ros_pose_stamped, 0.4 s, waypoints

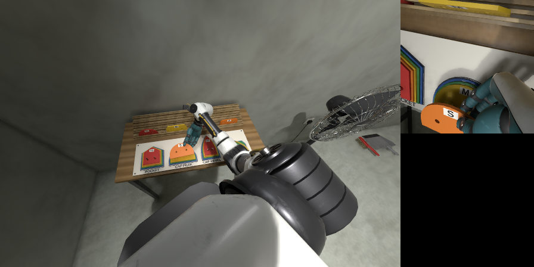R 409 -208 74, -42 86 -28, 37 -12 -92, 0, tips 16 40 124, 21 54 126, 2 51 124, -12 49 121, -28 50 109. Base. Head -37 55. Camera 51 -48 727, 46 -35 -82, -60 -80 0
pose: {position: {x: 0.4087, y: -0.2079, z: 0.0743}, orientation: {x: -0.745, y: -0.287, z: 0.052, w: 0.600}}
gripper: {position: 0.0000}
thumb: {thumb_x: 0.0157, thumb_y: 0.0398, thumb_z: 0.1236}
index: {index_x: 0.0213, index_y: 0.0542, index_z: 0.1258}
middle: {middle_x: 0.0024, middle_y: 0.0513, middle_z: 0.1245}
ring: {ring_x: -0.0123, ring_y: 0.0487, ring_z: 0.1214}
little: {little_x: -0.0277, little_y: 0.0498, little_z: 0.1094}
base: {forward: 0.0000, left: 0.0000, turn_left: 0.000}
head: {pan: -0.645, tilt: 0.953}

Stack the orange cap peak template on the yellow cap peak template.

pose: {position: {x: 0.4078, y: -0.2090, z: 0.0737}, orientation: {x: -0.745, y: -0.287, z: 0.052, w: 0.599}}
thumb: {thumb_x: 0.0158, thumb_y: 0.0778, thumb_z: 0.1016}
index: {index_x: 0.0183, index_y: 0.0262, index_z: 0.1108}
middle: {middle_x: 0.0045, middle_y: 0.0410, middle_z: 0.1188}
ring: {ring_x: -0.0115, ring_y: 0.0448, ring_z: 0.1195}
little: {little_x: -0.0278, little_y: 0.0507, little_z: 0.1094}
